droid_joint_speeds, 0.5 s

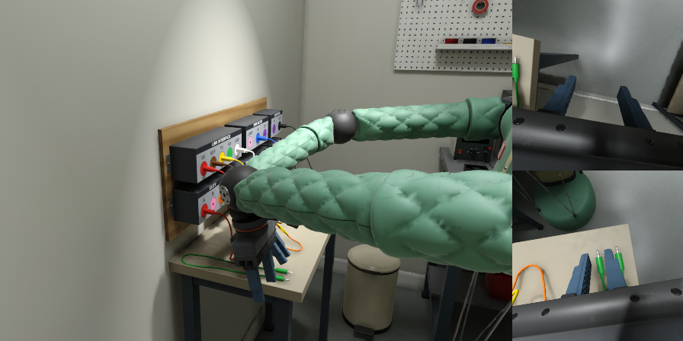R joints 86 -6 -99 68 -58 93 -111, 657 315 832, -58 -4 -81, -6 100 0, 21. L joints 112 73 -122 110 -80 88 -146, 638 505 872, -22 -1 -97, -1 100 -1, 61. Torso joints 586. Base. Camera 424 1116 1321, 34 -89 -30, -93 -36 1

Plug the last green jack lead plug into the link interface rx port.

[-0.04, -0.01, -0.02, -0.03, -0.03, -0.01, -0.03, 0.81, 0.00, 0.00, 0.00, 0.00, 0.00, 0.00, 0.00, 0.45, 0.000, 0.000, 0.000, 0.000]
